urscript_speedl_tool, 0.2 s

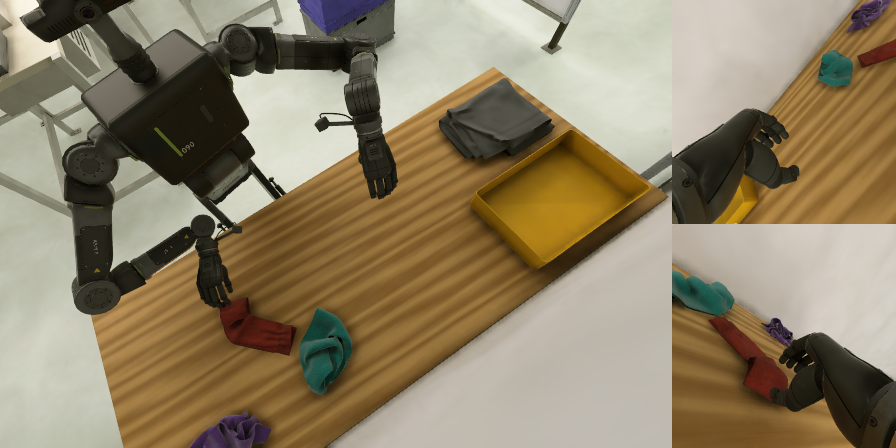R -460 922 192, 12 84 -53, 18 -54 -82, 41, tips 15 19 124, 21 75 125, 4 76 125, -12 74 122, -28 76 110. L -3 718 428, 0 100 0, -23 0 97, 45, tips 15 -17 125, 21 -77 125, 4 -77 125, -13 -76 121, -27 -79 109. Base. Camera 1786, -12 91 40, 99 14 0

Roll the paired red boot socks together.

speedl(in_tool([0.010, -0.036, 0.091, -0.15, -0.07, 0.12]), a=5) # right
rq_move(157) # right
set_thumb([0.003, 0.020, -0.002]) # right
set_index([0.000, -0.007, 0.000]) # right
set_middle([0.000, -0.005, 0.000]) # right
set_ring([0.000, 0.000, 0.000]) # right
set_little([0.000, 0.000, 0.000]) # right
speedl(in_tool([0.000, 0.000, 0.000, 0.00, 0.00, 0.00]), a=5) # left
rq_move(137) # left
set_thumb([0.000, 0.000, 0.000]) # left
set_index([0.000, 0.000, 0.000]) # left
set_middle([0.000, 0.000, 0.000]) # left
set_ring([0.000, 0.000, 0.000]) # left
set_little([0.000, 0.000, 0.000]) # left
set_base([0.000, 0.000, 0.00])
